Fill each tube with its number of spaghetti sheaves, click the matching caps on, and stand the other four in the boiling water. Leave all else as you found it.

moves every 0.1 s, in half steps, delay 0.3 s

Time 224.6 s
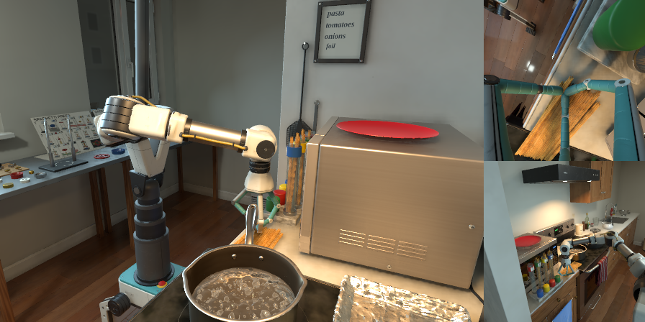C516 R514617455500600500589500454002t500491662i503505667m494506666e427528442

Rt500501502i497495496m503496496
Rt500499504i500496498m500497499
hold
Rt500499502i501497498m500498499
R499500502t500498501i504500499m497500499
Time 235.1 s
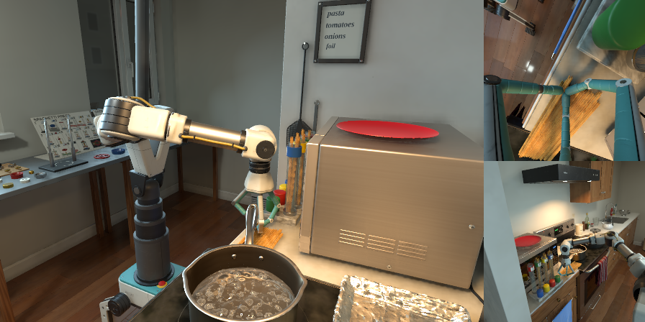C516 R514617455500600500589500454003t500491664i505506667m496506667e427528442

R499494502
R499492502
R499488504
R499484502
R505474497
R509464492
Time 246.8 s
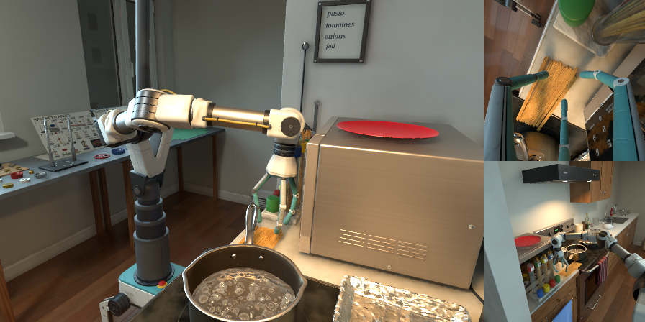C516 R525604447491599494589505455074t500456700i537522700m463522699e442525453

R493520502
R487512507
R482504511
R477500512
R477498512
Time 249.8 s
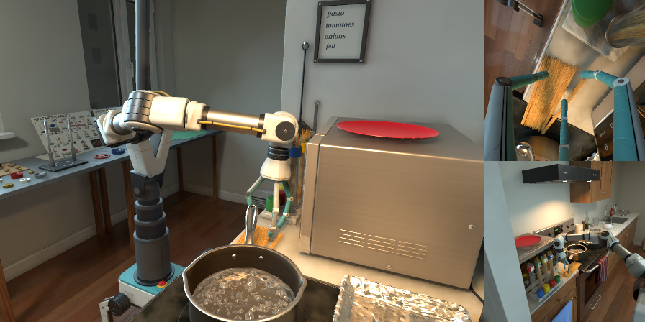C516 R521606447490599494589506455074t500456700i537522700m463522699e438525450

R509508499500500494500t500512472i490494472m510494470
R513512498500500492500t500512472i491494472m509495473
R514514496502500492500t500511483i492495483m508495485
R514514496502500492500t500510494i492495494m509495496
R516514497502500492500t500506499i495497499m505497499
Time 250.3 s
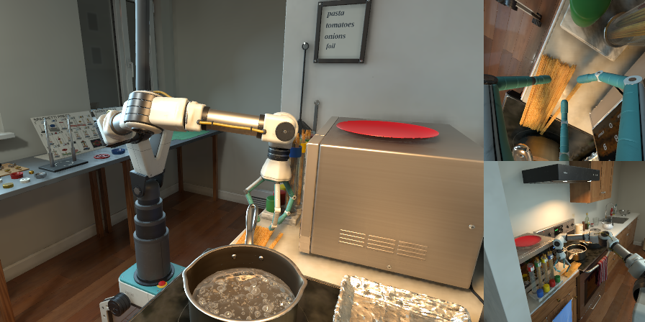C516 R522607447492600494589504455048t500469673i526515673m474515672e438526450

R516514497502500492500t500505500i496497500m504497500
R516514497502500492500t500502499i498499499m502499499
R516514497502500492500t500506497i492496496m508496496
R516514497500500492500t500501499i498499499m502499499
R516514497500500492500t500505498i495497498m505497498
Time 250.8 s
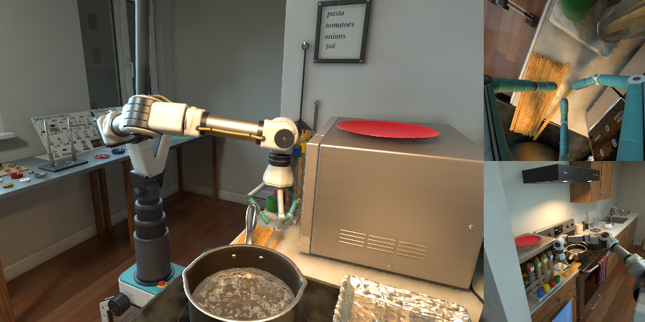C516 R526611446497600496589500455027t500480667i518510667m483510667e438529449

R514514496500500492500t500498502i503501502m497502502
R514516496502500492500m497502502
R514516496502500492500i503502502
R509516499
R506514502
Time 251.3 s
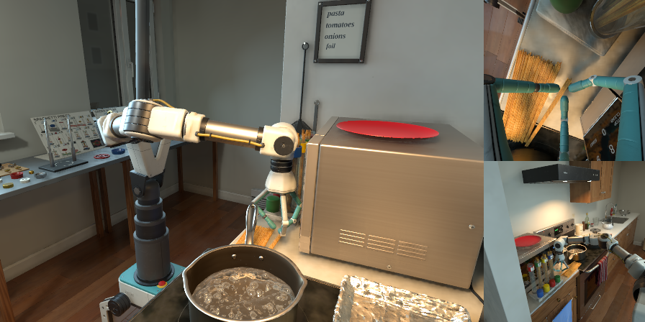C516 R530614444503600497589496455023t500482667i515508667m485509667e438531448

R501514503e506508502
R499512502
R499508502
hold
hold
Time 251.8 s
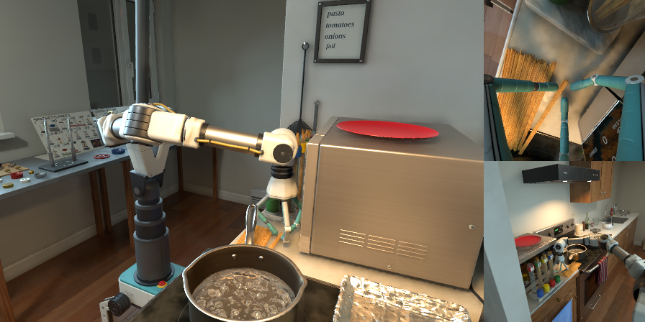C516 R531618444505600498589495455024t500481667i516509667m484509667e439533448

hold
Rt500502500i498499500m502499500
Rt500505500i496498500m504497500
R499498504i496498500
Rt500505500i496498500m504498500
Rt500505500i496498500m504498500
Rt500499500i496497500m504498500
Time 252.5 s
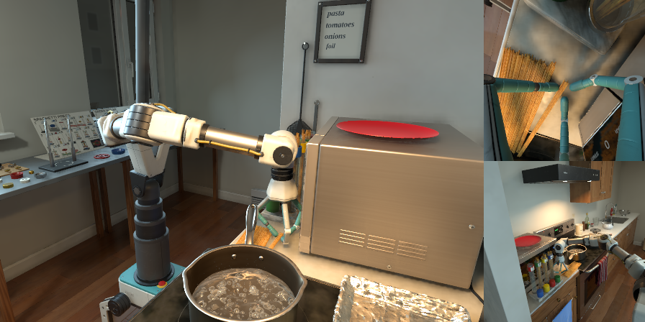C516 R531619444505600498589495455018t500485667i513508667m487508667e439533448

Ri496497500m504497500
Ri496497500m499500500
Ri496497500
Ri496497500
Ri496496500m499500500
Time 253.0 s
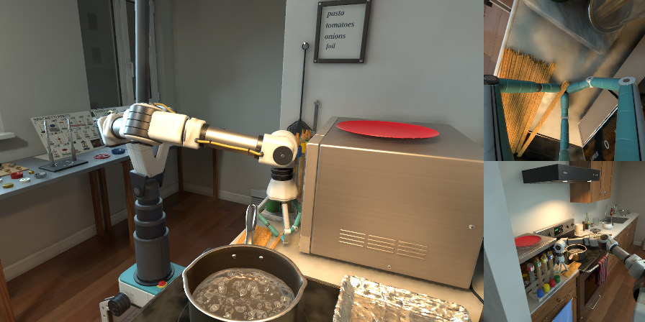C516 R531619444505600498589495455010t500485667i508505667m492505667e439533448

Rt500503499i498498498m503498499
Rt500505497i497497496m506496497
hold
Ri497496497
Rt500504499
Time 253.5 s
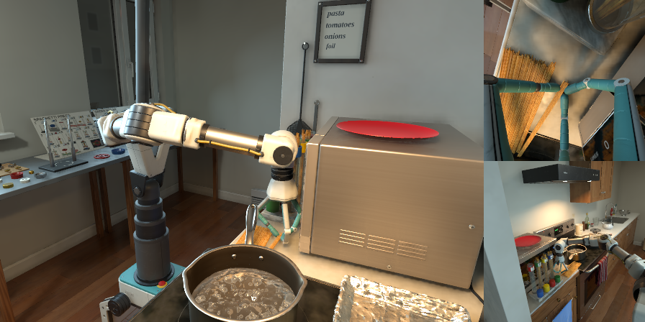C516 R531619444505600498589495455008t500485667i504504668m491505667e439533448

hold
hold
Rt500507496i493494495m506496496
Rt500512493i488491491m511493493
Rt500513492i486490490m513492491
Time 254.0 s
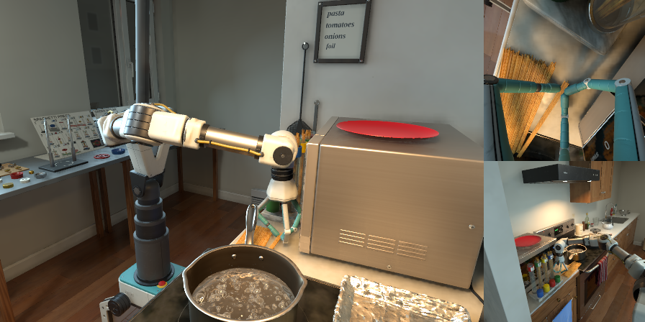C516 R531619444505600498589495455006t500486667i504505667m493505666e439533448

Rm513491491
hold
hold
hold
R497494503
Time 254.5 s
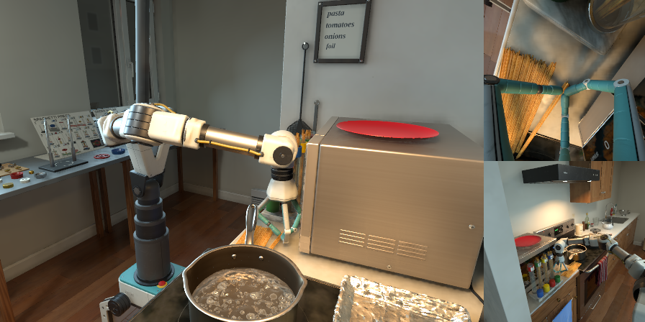C516 R531619444505600498589495455002t500490663i502505667m494505667e439533448

R497490503
R499484504
R498472514
R499464523
R499468523
hold
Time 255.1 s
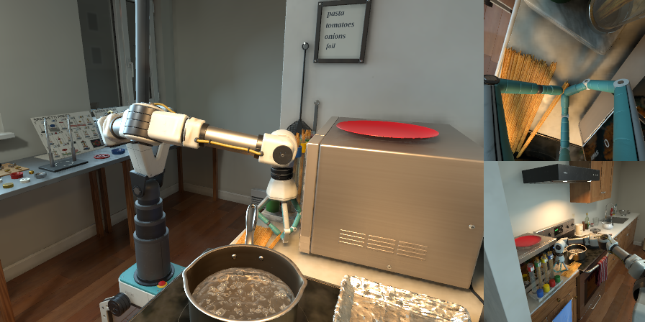C516 R531618444505600498589495455002t500490663i502505667m494505667e438532448

R498492508
R499496504
hold
hold
R497488510
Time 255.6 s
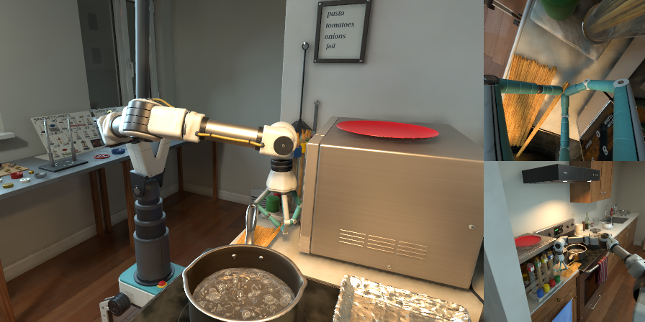C516 R531614447505600498589494455002t500490663i502505667m494505667e438530448

R497476518
R495460530
R493450536
R487446536499504496500
R478444529500506492500
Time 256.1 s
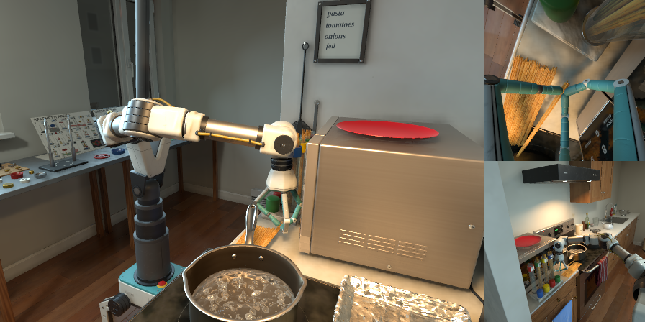C516 R531612448505600498589495455002t500490663i502505667m494505667e438529448

R461442519503512484500
R446436512507518477500e402470457
R434424517510526468500
R428410528511532459500
R435398549512536454500
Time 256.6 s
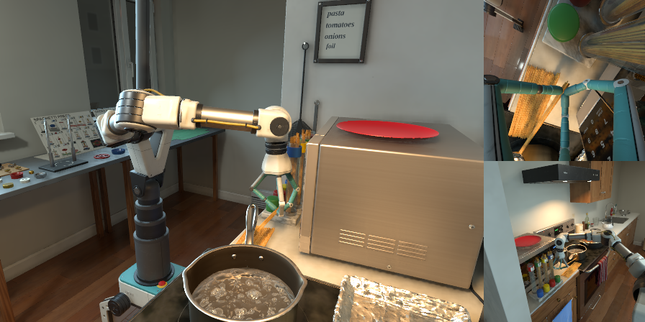C516 R527601453510599498587490451002t500490663i502505667m494505667e428523445

R448390567512538449500
R466388584514538450500
R480388592514540450500e416478495
R491390596514540450500e439468506
R499390596514540450500
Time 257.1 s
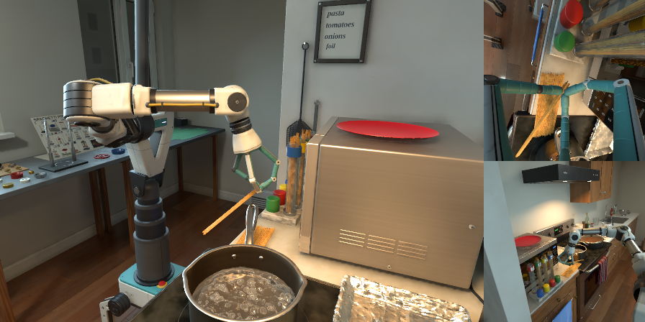C516 R517582461540592499567470432002t500490663i502505667m494505667e400518437

R508390597514538450500
R514390595514538450500
R521390593512538447500
R526390590512540447500e526420550
R531390587512540447500e539412562
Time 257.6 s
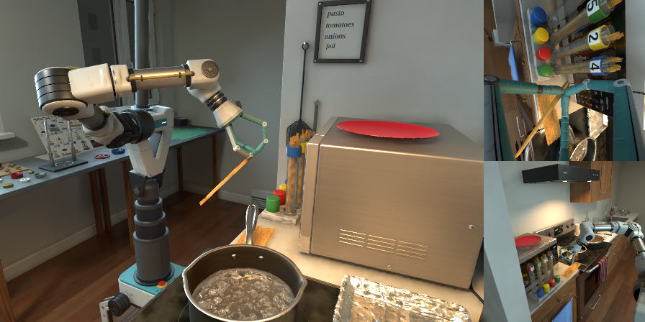C516 R518558479568572492532460414002t500490663i502505667m494505667e393509440

R537388583512540447500e552408575
R543386576512540447500e564414585
R548384567512540447500e571420593
R555382559512540447500e576428599
R559380552513540445500
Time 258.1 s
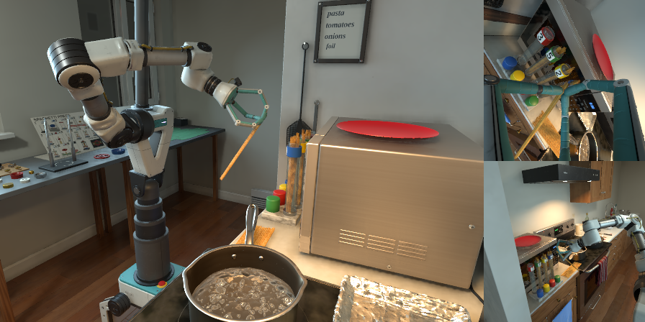C516 R525535495585545475493463408002t500490663i502505667m494505667e402490453

R563382539512540447500
R569384526512538447500
R572392506511536451500
R572404491509532457500e567488575
R563424480506524468500
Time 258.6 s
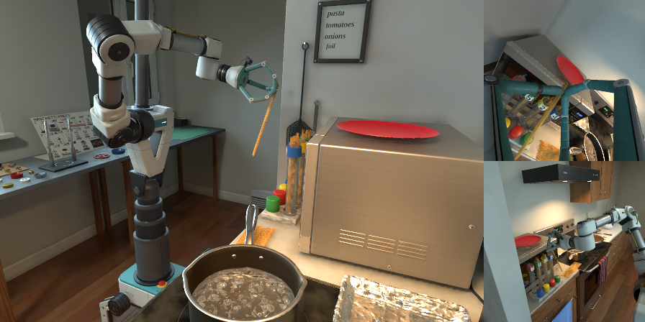C516 R537509504587517453456481412002t500490663i502505667m494505667e418478475

R551442478502514480500
R530464484
R513482492499502496500
hold
hold
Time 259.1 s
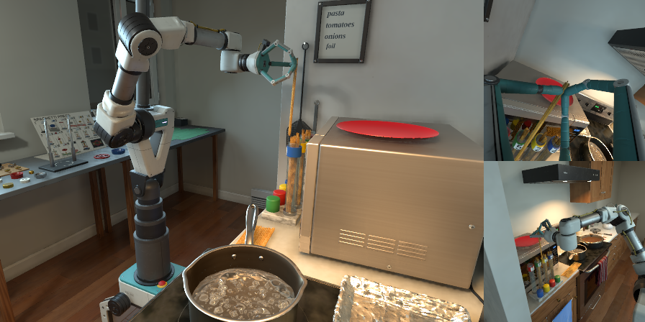C516 R550491500579500438438498421002t500490663i502505667m494505667e428476486

hold
hold
R509498499498500499500
R521500494496500499500
R531500489494500498500
R536502486
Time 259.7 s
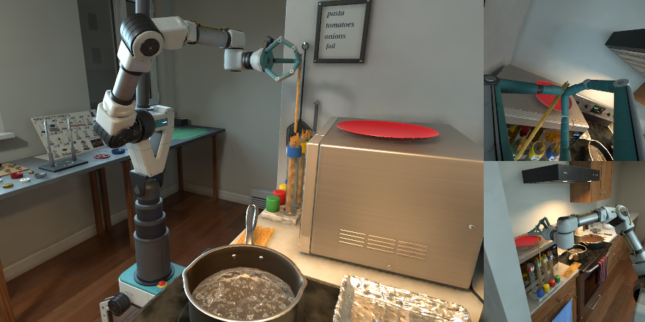C516 R551490499578499438438499422002t500490663i502505667m494505667e428477486

R533502487
R526506489
R516518495
R506532500
R496550505
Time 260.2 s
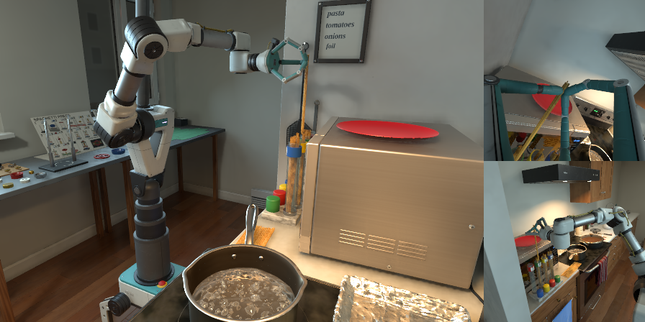C516 R557491496578497438438498422002t500490663i502505667m494505667e432479486

R491564508
R491584508e521516498
R494598506
R496612505
R499616504500502500500
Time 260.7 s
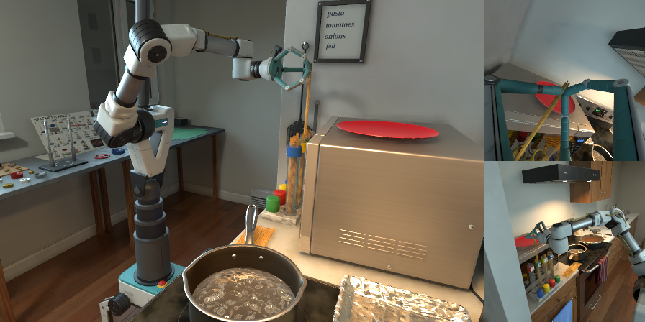C516 R558499496578497438438498422002t500490663i502505667m494505667e435481485

R499618502
R499616502
R499610504
R499598504
R499574504499500497500
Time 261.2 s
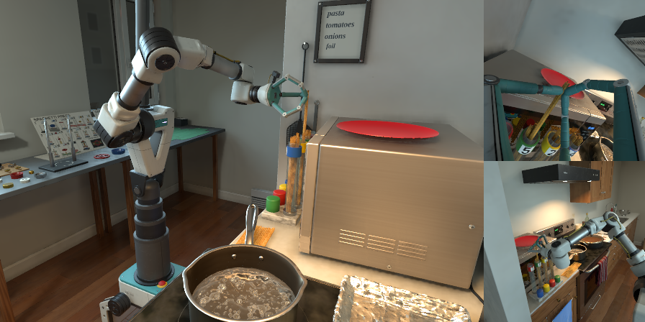C516 R558523496578497437437498422002t500490663i502505667m494505667e443488485

R499548504497500495500e527524508
R499524504
hold
R499500502499500497500
hold
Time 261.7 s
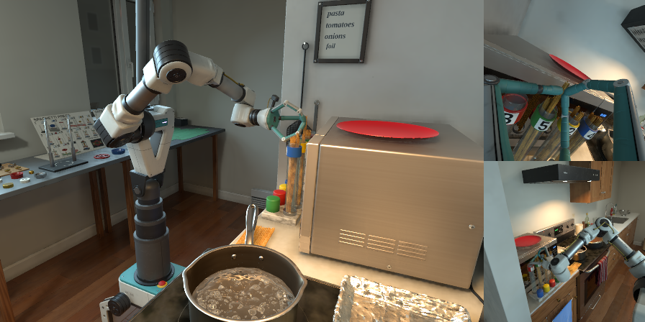C516 R558539496578495437437498422002t500490663i502505667m494505667e450494486

hold
R499498504500500500500
Rt500506501i490491494m511492495
R496496505t500493519i505499514m497500514
R491492510t500474532i523510526m480510526
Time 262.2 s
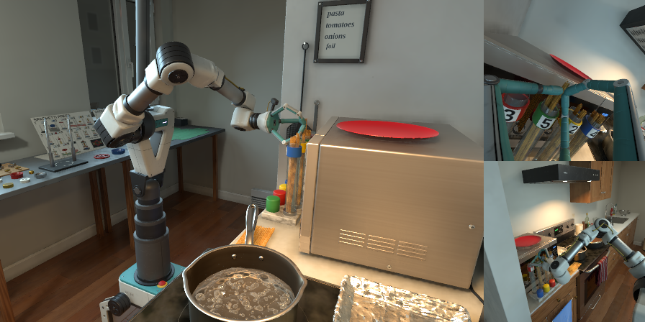C516 R558540496578493438437498422002t500490663i502505667m494505667e451494487

R483490516t500471528i530515524m473514525
R470490522499498502500t500481514i528516516m475514516
R450488533498496506500t500491505i514508506
R432492529495490515500
R419500517494482527500
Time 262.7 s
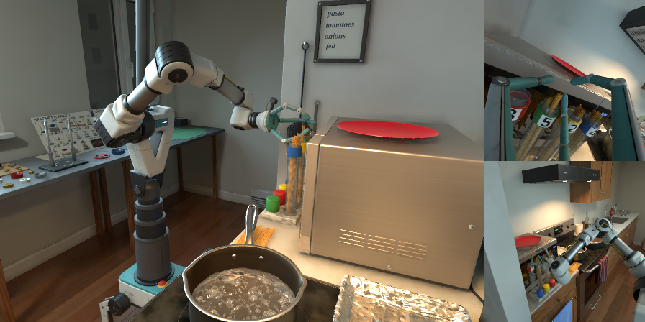C516 R556539497578494438437498422057t500462697i529517696m471517696e450493487

R414514492492472539500
R413524471490466547500e369466403
R416532455488464553500
R423536445489462555500
R431538441489462555500e337538370
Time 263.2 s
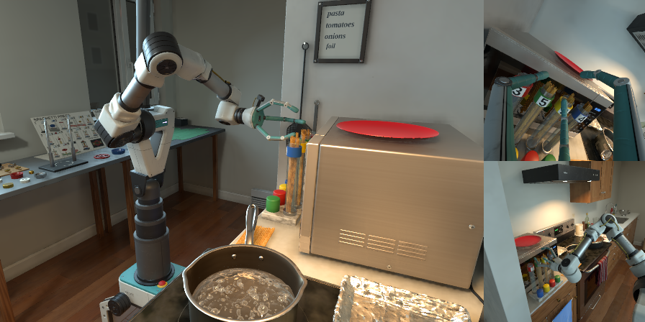C516 R543541500585505447448486416074t500456700i538522700m462521700e435486477

R437538434489462555500e344576363
R442538430489462555500e357604367
R450536426489460555500e371610389
R457534424490460553500e393608412
R464536422488460553500e419602431
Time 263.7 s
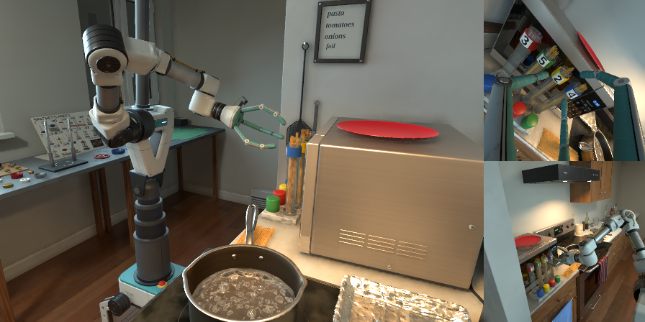C516 R528551489588534468481464409074t500456700i538522700m462521700e403493452

R471538418488460553500
R480542416487460555500
R486544416487460555500
R494548419489458555500
R501554423489458555500
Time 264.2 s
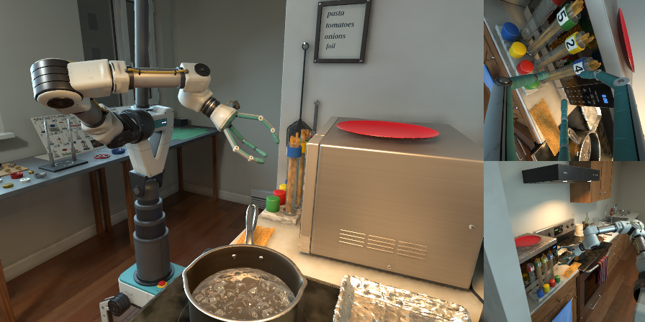C516 R519561473575564486520457412074t500456700i538522700m462521700e388511438

R510558428489460555500
R517566438488460553500
R524574449488460553500e607500521
R526582462488460553500
R527586475486462552500
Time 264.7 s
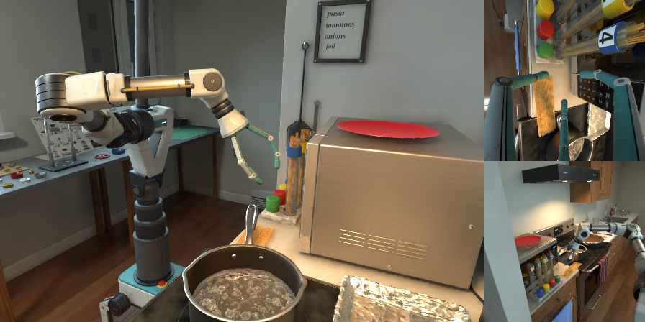C516 R517573457548588498559467426074t500456700i538522700m462521700e399515437

R524586489486464550500
R521582498488466546500e624536541
R515572505489470541500e606542537
R510560507492476533500e586540533
R506544506492482525500e563534526
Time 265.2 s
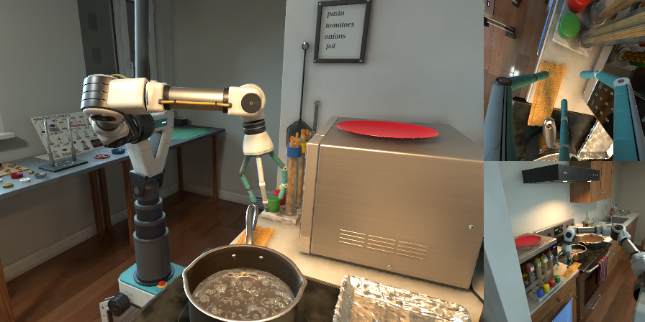C516 R520592450513599498585488448074t500456700i538522700m462521700e424517445

R503532505495488517500e546524521
R501520504496492511500
hold
hold
hold
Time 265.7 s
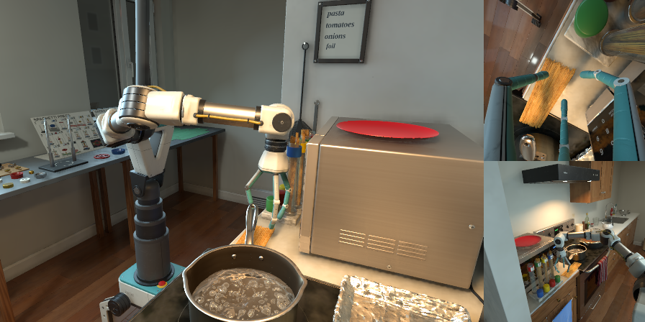C516 R521603450493600494592504462074t500456700i538522700m462521700e438523450

hold
R493504510498510499500
R488512517498520499500
R482520524498528499500
R480522523500528500500
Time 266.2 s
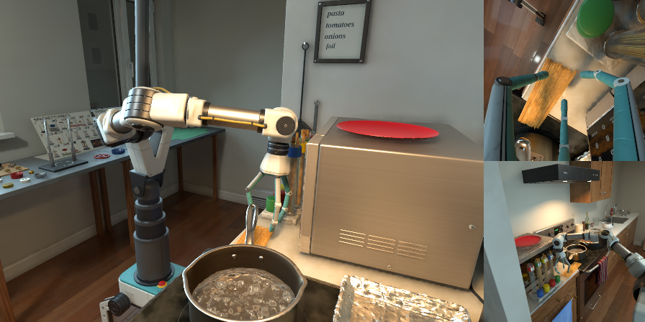C516 R521604450491599493593506463074t500456700i538522700m462521700e438523451

R484522518500520500500
R491520510
R496514501
R496506492
R494500486
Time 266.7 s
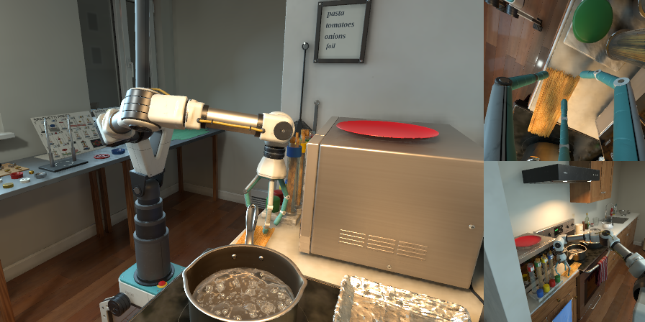C516 R518608454490599494585506448074t500456700i538522700m462521700e437524449

R493498481
R498498479
R505498478
R509498478
R511496478
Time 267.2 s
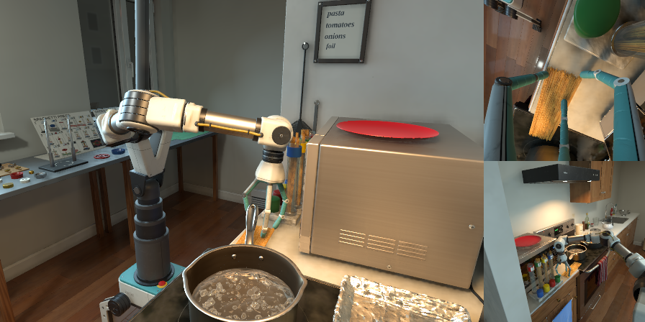C516 R517610451490599494585505447074t500456700i538522700m462521700e436525448

R511496478
R510496482
R507492492
R504488501
R501482509
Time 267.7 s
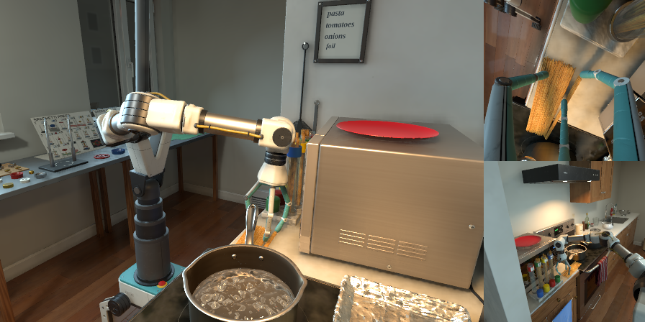C516 R519610446490599494585506447074t500456700i538522700m462521700e438527449

R499480510
R497482510
hold
hold
hold
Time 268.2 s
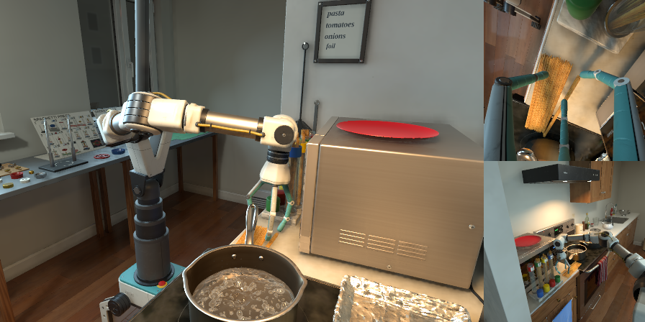C516 R520607446490599494585506447074t500456700i538522700m462521700e438526450

hold
R502502501501500498500t500506487i495497488m505497488
R506506500501498496500t500511472i490494473m510495473
R509510499504496495500t500512471i490494471m510495471
R511510499504496495500t500511483i492495482m508496482
R511512499504496495500t500511495i492495494m508495494
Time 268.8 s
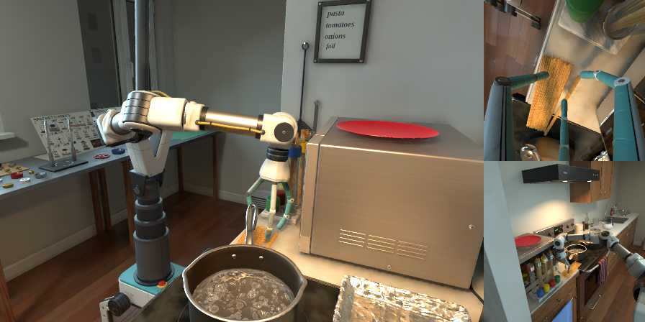C516 R520607446490599494585505447062t500462691i532519691m468518691e438526449

R511514499502496494500t500506499i495497499m505497499
R511516499502496494500t500505500i495498500m504497500
R511516499502496494500t500502499i498499499m502499499
R511516499502496494500t500506497i493496497m507496497
R513516500504496495500t500501500i499499500m501499500
